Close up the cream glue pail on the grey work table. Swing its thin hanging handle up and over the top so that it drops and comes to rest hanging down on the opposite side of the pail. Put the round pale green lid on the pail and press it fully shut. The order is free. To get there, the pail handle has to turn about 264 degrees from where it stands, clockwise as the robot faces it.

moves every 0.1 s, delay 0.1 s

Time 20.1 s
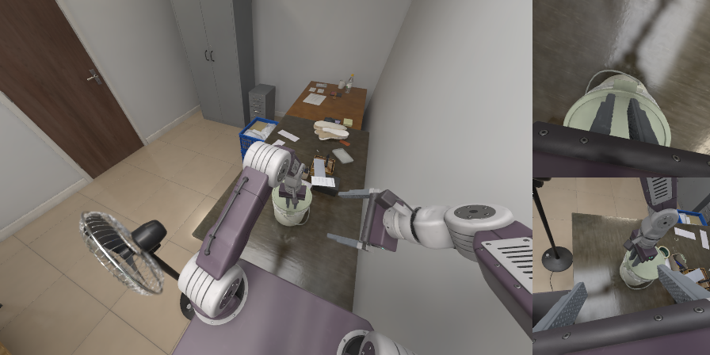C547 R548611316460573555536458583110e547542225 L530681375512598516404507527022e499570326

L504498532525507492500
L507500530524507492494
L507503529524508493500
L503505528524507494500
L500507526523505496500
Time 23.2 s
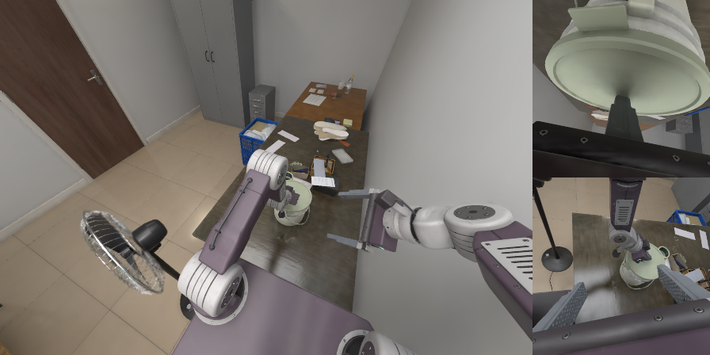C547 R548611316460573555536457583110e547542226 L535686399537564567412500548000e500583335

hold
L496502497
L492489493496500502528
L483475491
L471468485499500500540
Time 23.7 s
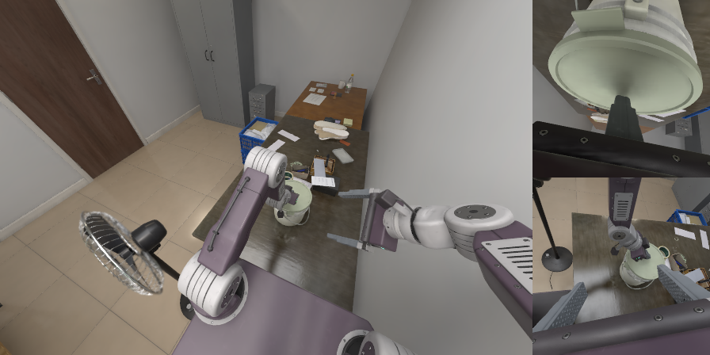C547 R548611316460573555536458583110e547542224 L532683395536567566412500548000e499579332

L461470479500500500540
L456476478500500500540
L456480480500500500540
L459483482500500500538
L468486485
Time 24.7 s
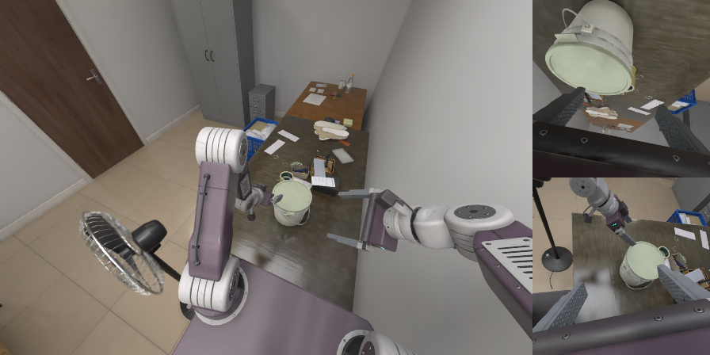C547 R548611316460573555536458583110e547542225 L504666382536567565412500548110e477559324

hold
hold
hold
hold
hold
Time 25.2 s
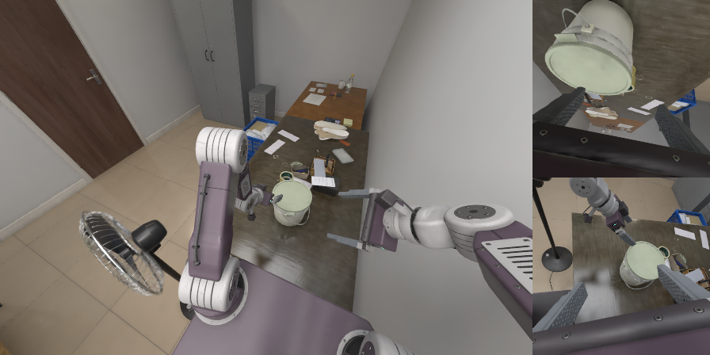C547 R548611316460573555536458583110e547542225 L504666382536567565412500548110e477559324

hold
hold
hold
hold
hold
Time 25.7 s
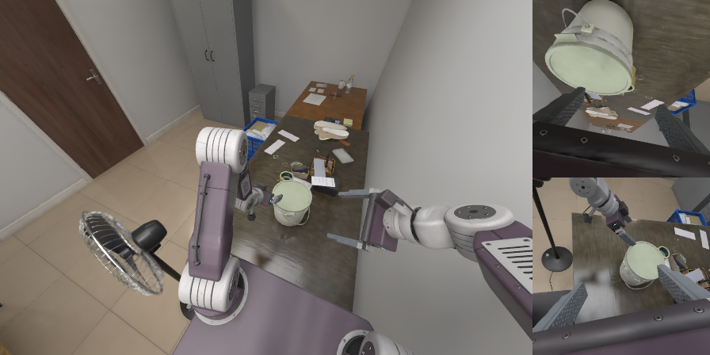C547 R548611316460573555536458583110e547542225 L504666382536567565412500548110e477559324

done
